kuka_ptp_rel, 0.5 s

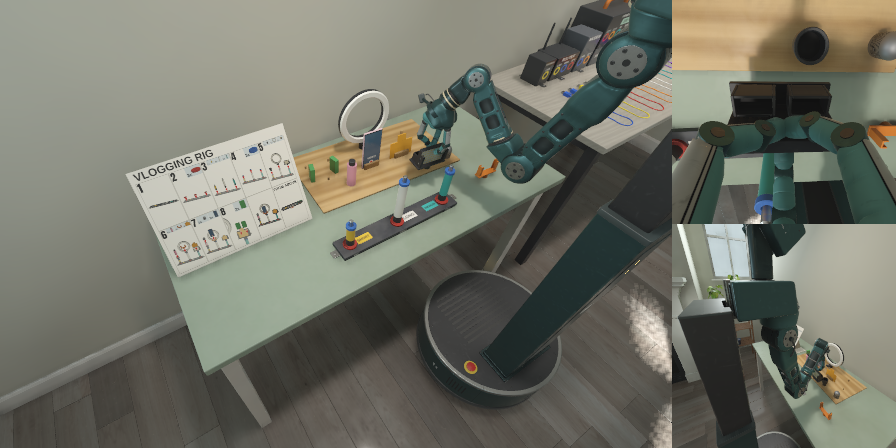R joints -14 10 128 26 -104 149, 414 126 148, 5 -3 -100, -53 -85 0, 6, tips 0 -5 148, 6 3 149, -19 11 152. Torso joints 659. Base. Camera -229 865 846, 56 -34 -76, -51 -86 0

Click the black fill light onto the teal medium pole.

PTP_REL {A1 1.63, A2 -1.49, A3 0.76, A4 2.95, A5 -1.39, A6 -0.57}
GRIP(45.0)
